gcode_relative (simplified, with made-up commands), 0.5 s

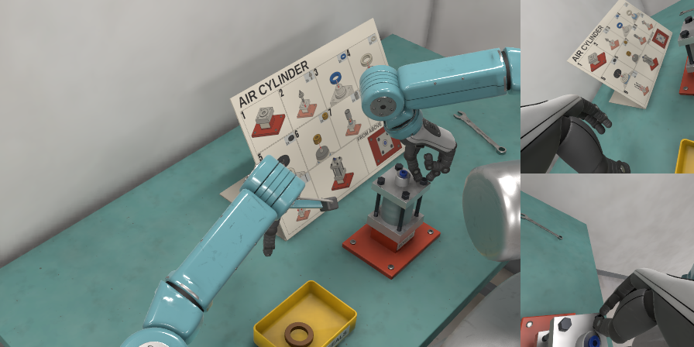R 494 -135 171, 1 -1 -100, -47 -88 0, 0, tips 16 36 123, 16 57 125, 6 44 68. L 525 190 172, 0 0 -100, -96 28 0, 57, tips 15 -10 124, 21 -83 126, 4 -83 125. Base. Camera -159 616 1005, 64 -40 -66, -52 -85 0

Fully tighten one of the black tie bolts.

T1 G91 G1 X0.7 Y0.6 Z10.2 A0.0 B-0.1 C22.9 S1.5
T1 M100 (thumb) -1.4 -5.8 1.4
T1 M100 (index) -0.1 4.0 0.3
T2 G91 G1 X0.0 Y0.0 Z0.0 A0.0 B0.0 C0.0 S58.1
